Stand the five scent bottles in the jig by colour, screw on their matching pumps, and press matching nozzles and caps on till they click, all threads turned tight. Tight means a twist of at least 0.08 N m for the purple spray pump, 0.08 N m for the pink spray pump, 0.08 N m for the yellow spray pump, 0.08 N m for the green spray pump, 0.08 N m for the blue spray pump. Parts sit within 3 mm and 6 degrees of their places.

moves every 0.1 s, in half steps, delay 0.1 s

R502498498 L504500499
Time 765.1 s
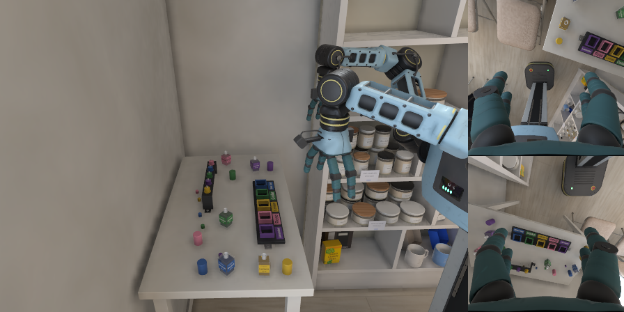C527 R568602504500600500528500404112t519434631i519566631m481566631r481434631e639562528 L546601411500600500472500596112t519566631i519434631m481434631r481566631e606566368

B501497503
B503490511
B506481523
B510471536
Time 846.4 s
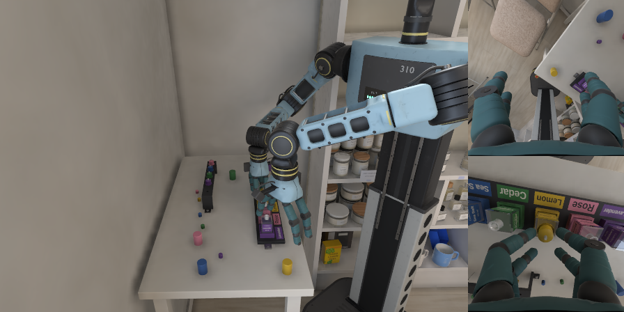C527 R512664497500600500515500401028t518478631i519522631m481522631r481478631e552602562 L519626405500600500442500581112t519566631i519434631m481434631r481566631e589544385

R500464500500498500500
R489450506500488500500
R471446513500474500500t500498500i500502500m500502500r500498500
R447458525500450500500
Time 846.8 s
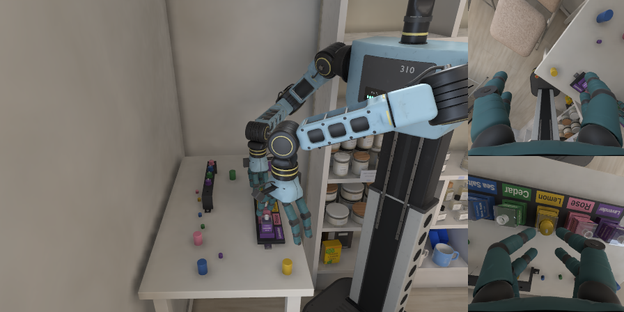C527 R510658498500600500521500402029t518477631i519523631m481523631r481477631e550599563 L519626405500600500442500581112t519566631i519434631m481434631r481566631e589544385

R427474535500430500500
R418488540500414500500
R418494538500408500500
R425496535500406500500
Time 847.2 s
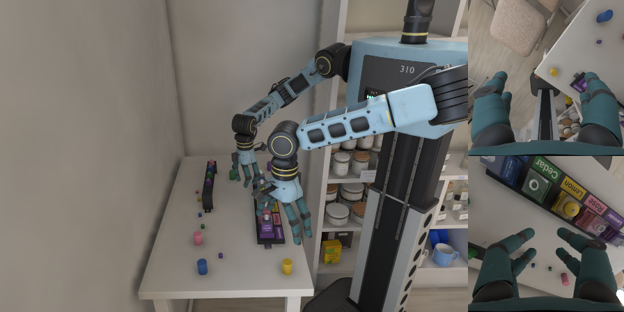C527 R497655504501600500561500420032t518476631i519524631m481524631r481476631e542591565 L519626406500600500442500581112t519566631i519434631m481434631r481566631e589544385

R429498534500406500500
R429500534500406502500
R429502534500406502500
R427502535500406502500
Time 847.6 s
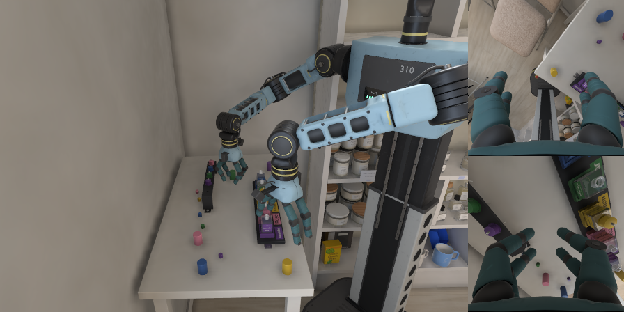C527 R484655509501600500593499463033t518476631i519524631m481524631r481476631e536587564 L519626405500600500441500581112t519566631i519434631m481434631r481566631e589544385

R424504537500408502500
R422506539500412502500
R424510537500418502500
R438514529500436502500
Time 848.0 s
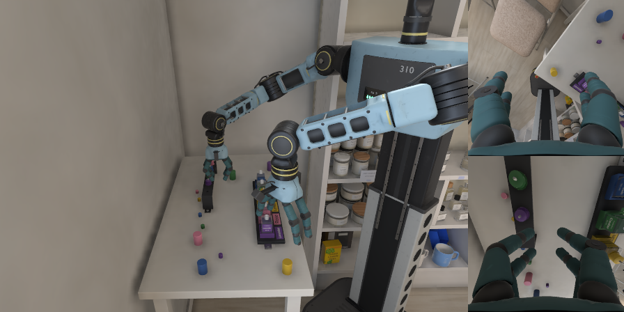C527 R471656515501600500599499513033t518476631i519524631m481524631r481476631e532586560 L519626405500600500442500581112t519566631i519434631m481434631r481566631e589544385

R456516520500454502500
R476510512502474502500
hold
R500500502
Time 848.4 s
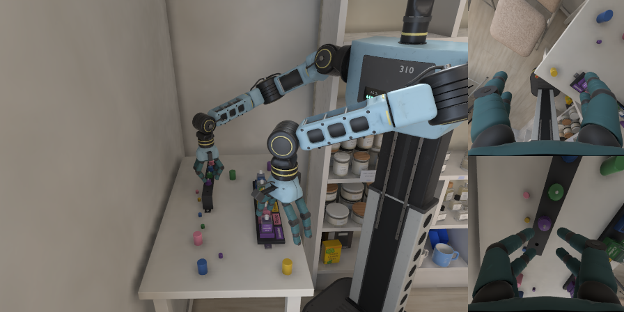C527 R465659518501600500595499533033t518476631i519524631m481524631r481476631e530587557 L519626405500600500442500581112t519566631i519434631m481434631r481566631e589544385

hold
hold
hold
R502514498
R502530498498500500500t500504500i500494500m500495500r500505500
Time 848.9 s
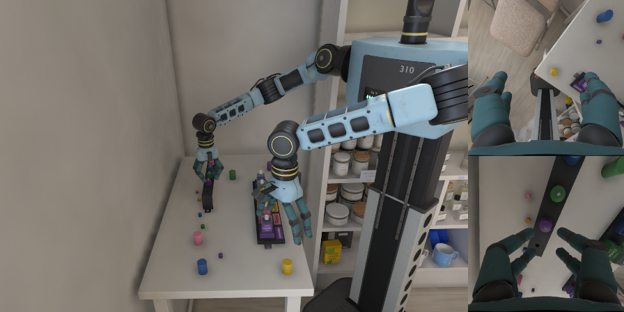C527 R465659518500600501594500533033t518476631i519524631m481524631r481476631e529587556 L519626405500600500442500581112t519566631i519434631m481434631r481566631e589544385

R502542498
R504542501t500510500i500494500m500495500r500506500
R504530501t500504500i500494500m500495500r500505500
Rt500504500i500495500m500495500r500505500
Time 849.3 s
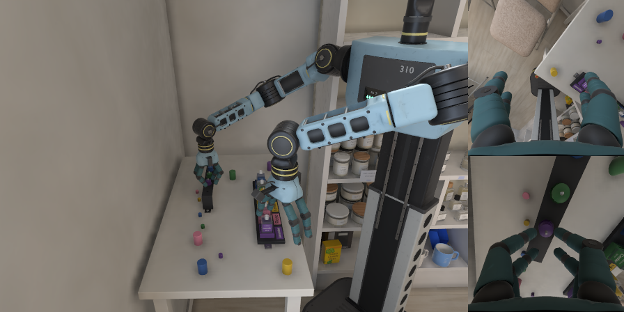C527 R464665518501600500594500533022t518481631i519519631m481520631r481480631e529589554 L519626405500600500442500581112t519566631i519434631m481434631r481566631e589544385

Rt500499500i500499499m500495500r500504500
Rt500504499i500494498m500496499r500504499
Rt500508497i500488495m500491496r500509496
R502496500t500512496i500483494m500487494r500513494
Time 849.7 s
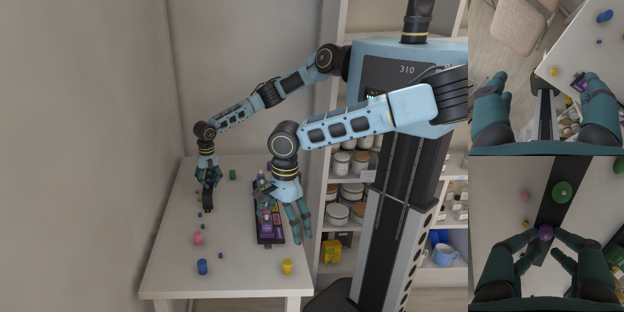C527 R465667518500600500594500533019t518482631i519518631m481515631r481485631e530590553 L519626405500600500442500581112t519566631i519434631m481434631r481566631e589544385

R502480500
R502458500t500511496i500483493r500507497
R504434501e499480518
R504416499500498500500e498472522
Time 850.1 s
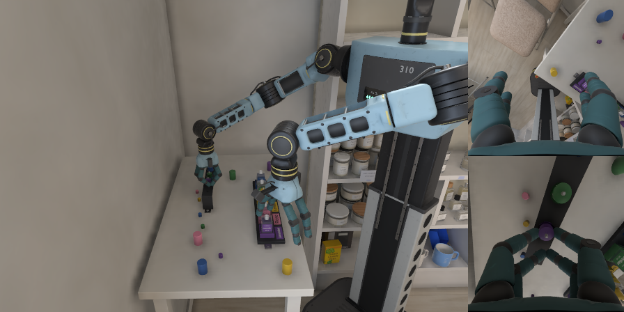C527 R464664518500600500594500533016t518484630i519517631m481506627r481494627e530589554 L519626405500600500442500581112t519566631i519434631m481434631r481566631e589544385

R506404499500482500500e496466524
R507398493500462500500
R517398485500436500500
R527404474500416500500
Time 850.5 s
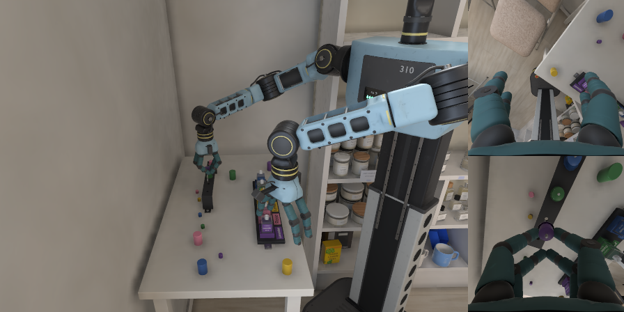C527 R465650518500600500591500541016t518484630i519517631m481506627r481494627e529583559 L519626405500600500441500581112t519566631i519434631m481434631r481566631e589544385

R537418462500406500500
R545434453500400498500
R550452448500400498500
R553468445498400498500
